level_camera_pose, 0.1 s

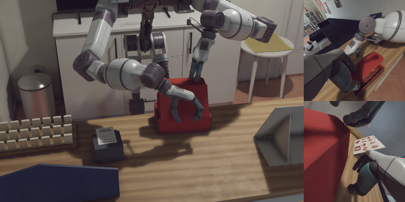R 149 1013 1446, 16 97 -19, 99 -16 1, 55, tips 21 20 153, 30 95 155, 6 96 154. L 188 885 1619, -16 97 17, 17 -14 98, 38, tips 21 -29 153, 30 -87 154, 6 -87 154. Base. Camera 1902, 0 54 84, 100 0 0
R537753611516597481599484501055t500500500i500500500m500500500 L547721655484597517517486598038t500500500i500500500m500500500 B500500500

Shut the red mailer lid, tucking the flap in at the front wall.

R537753612517597481599483502055i500501500m500501501 L537720648481594527498472596037
